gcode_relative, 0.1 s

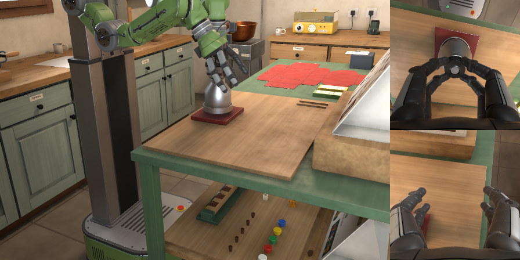R 558 -197 211, 56 10 -82, 17 -98 0, 110, tips 19 -63 146, 18 63 147, -18 63 147, -18 -63 147. L 412 -5 170, 0 0 -100, -16 99 0, 20, tips 19 17 146, 18 -19 146, -18 -18 146, -18 17 146. Base. Camera 974 -1160 481, -46 80 -38, 87 49 -3

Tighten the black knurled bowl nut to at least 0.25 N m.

T1 G91 G1 X0.0 Y0.0 Z0.0 A0.0 B0.0 C0.0 S110.1
T2 G91 G1 X0.1 Y-0.1 Z-0.3 A0.0 B0.0 C-12.9 S5.7
